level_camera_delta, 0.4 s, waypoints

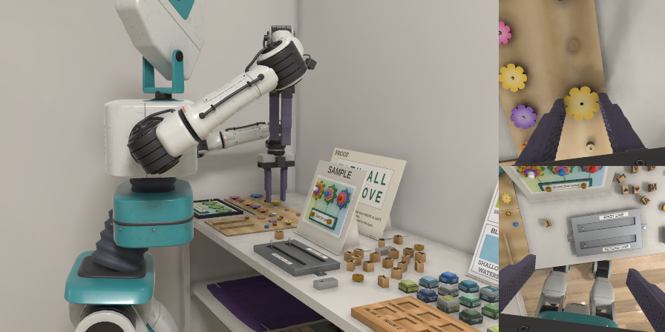R 80 144 1433, 0 100 0, 16 0 -99, 128. L 97 419 1954, 0 100 0, 91 0 42, 47. Base. Camera 448, 0 15 99, 100 0 0

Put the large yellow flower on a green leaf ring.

R500500500 L347485525500499500494 B500500500
